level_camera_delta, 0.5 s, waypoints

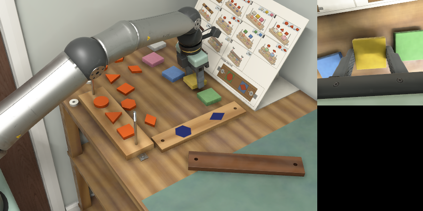R 114 811 1082, 15 98 9, 49 0 -87, 55. Camera 1662, 0 65 76, 100 0 0

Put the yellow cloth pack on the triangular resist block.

R420461443500498500490
